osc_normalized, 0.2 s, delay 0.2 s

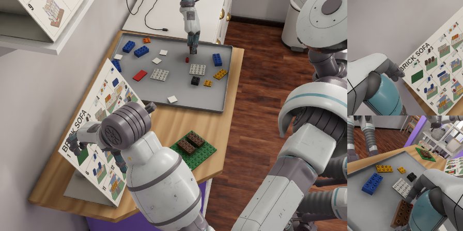R 718 -220 59, -1 0 -100, -53 85 1, 37, tips 21 18 153, 21 97 154, 9 54 84. L 579 605 303, 0 0 -100, -100 0 0, 119, tips 21 14 152, 30 -130 154, 6 -130 154. Base. Camera 107 1064 1183, 32 -58 -75, -87 -49 1

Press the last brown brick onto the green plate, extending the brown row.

[0.000, 0.000, 0.000, 0.000, 0.000, 0.000, 0.62, 0.000, 0.000, 0.000, 0.000, 0.000, 0.000, 0.000, 0.000, -0.011, 0.000, 0.000, 0.000, 0.000, 0.000, 0.000, -1.00, 0.000, 0.000, 0.000, 0.000, 0.000, 0.000, 0.000, 0.000, 0.000, 0.000, 0.000, 0.000]
